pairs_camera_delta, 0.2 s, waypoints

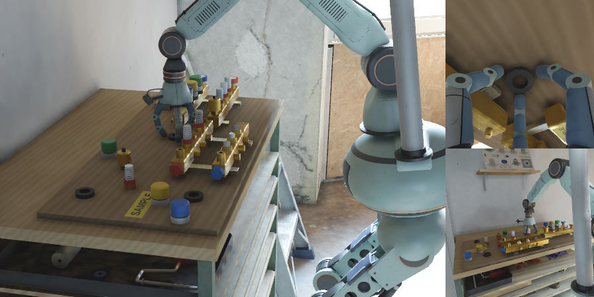R -127 -41 1923, 1 93 36, -20 -35 92, 54, tips 0 -35 146, 31 17 146, -30 18 146. Base. Camera 700, 0 -93 -37

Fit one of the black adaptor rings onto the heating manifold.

position x=+0 y=+0 z=+0 grip=-20 thumb thumb_x=+0 thumb_y=+12 thumb_z=+0 index index_x=-10 index_y=-5 index_z=+0 middle middle_x=+10 middle_y=-6 middle_z=+0 | base forward=+0 left=+0 turn_left=+0.0
